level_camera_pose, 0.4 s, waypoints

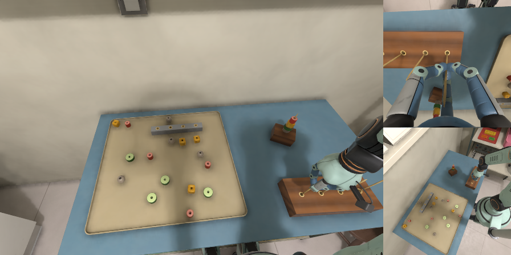R 385 531 190, 0 100 0, -89 0 45, 0, tips 0 -8 146, 5 2 146, -7 4 146. Base. Camera 1469, 0 79 62, 100 0 0
R596633297500600500411500545000t500500500i500500500m500500500 B500500500

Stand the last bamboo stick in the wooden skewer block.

R596635297500600500411500545000t500508496i491496495m509494495
